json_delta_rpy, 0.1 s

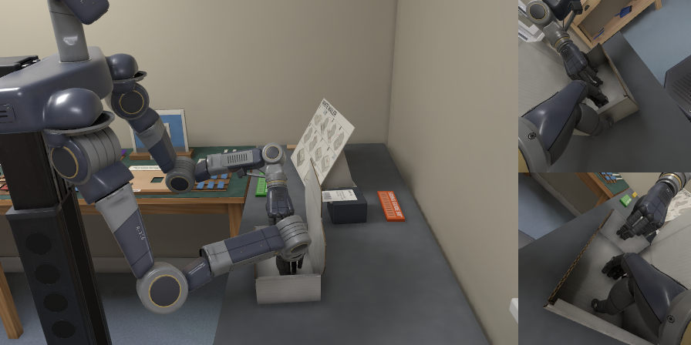R 468 -72 17, 1 1 -100, 6 100 1, 58, tips 16 9 124, 21 83 125, 4 82 125, -12 83 122, -28 86 109. L 464 97 52, 0 -6 -100, 3 100 -6, 18, tips 15 -29 124, 23 -61 124, 6 -62 124, -10 -43 56, -22 -40 55. Base. Camera 353 -1031 749, 6 91 -40, 99 -9 -5

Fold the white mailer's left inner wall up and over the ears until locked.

{"right": {"grip": 0.58}, "left": {"grip": 0.18, "ring": {"ring_x": 0.0, "ring_y": 0.0, "ring_z": -1.1}}}
